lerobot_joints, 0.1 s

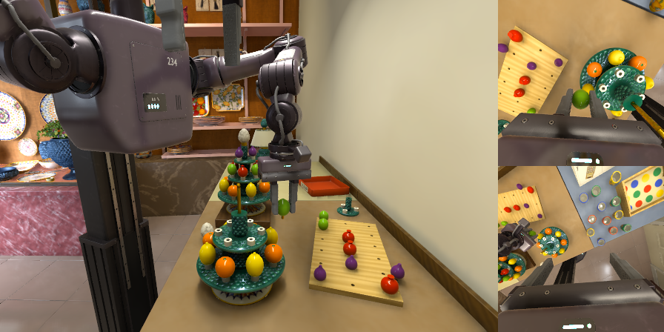R joints -13 146 44 113 -79 57 148, 394 -205 1352, 0 0 -100, 0 -100 0, 110. L joints 103 20 -111 107 -71 7 120, 416 45 1052, 0 0 -100, -83 -56 0, 30. Torso joints 868. Base. Camera 562 -474 1290, -39 89 -25, 92 40 -2
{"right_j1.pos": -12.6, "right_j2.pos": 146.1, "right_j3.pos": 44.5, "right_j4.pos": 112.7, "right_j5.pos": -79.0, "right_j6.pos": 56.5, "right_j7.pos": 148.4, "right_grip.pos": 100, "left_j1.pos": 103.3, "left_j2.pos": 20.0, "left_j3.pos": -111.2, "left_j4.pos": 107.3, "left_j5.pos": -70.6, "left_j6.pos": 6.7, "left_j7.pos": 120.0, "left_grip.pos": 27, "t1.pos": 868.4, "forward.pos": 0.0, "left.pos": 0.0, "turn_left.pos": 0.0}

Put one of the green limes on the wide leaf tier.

{"right_j1.pos": -12.5, "right_j2.pos": 146.1, "right_j3.pos": 44.5, "right_j4.pos": 112.6, "right_j5.pos": -79.0, "right_j6.pos": 56.6, "right_j7.pos": 148.3, "right_grip.pos": 100, "left_j1.pos": 106.8, "left_j2.pos": 12.7, "left_j3.pos": -109.2, "left_j4.pos": 108.0, "left_j5.pos": -70.5, "left_j6.pos": 10.7, "left_j7.pos": 128.6, "left_grip.pos": 0, "t1.pos": 867.9, "forward.pos": -0.1, "left.pos": -0.1, "turn_left.pos": 0.0}
